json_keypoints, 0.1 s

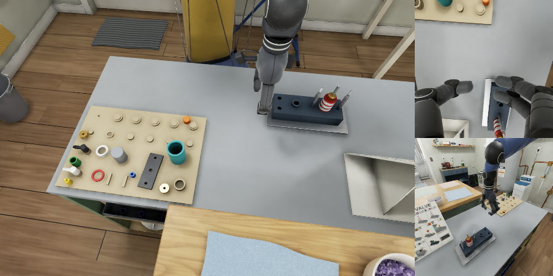R 837 -109 157, 2 -1 -100, -92 39 -2, 39, tips 0 -32 159, 15 30 161, -15 30 160. Base. Camera 1214 -357 704, -47 11 -88, 26 96 -2
{"arm": {"points": [835.1, -107.9, 276.7, 864.8, -120.1, 157.3, 810.1, -97.0, 156.1], "thumb": [0.0, -31.9, 158.8], "index": [15.2, 30.3, 160.5], "middle": [-15.2, 29.8, 160.4]}, "base": [0.0, 0.0, 0.000]}

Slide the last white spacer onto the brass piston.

{"arm": {"points": [831.6, -160.5, 269.7, 860.6, -172.7, 150.1, 805.9, -149.6, 149.3], "thumb": [0.0, -32.6, 158.8], "index": [15.2, 30.4, 160.4], "middle": [-15.2, 29.8, 160.3]}, "base": [0.0, -0.1, 0.000]}
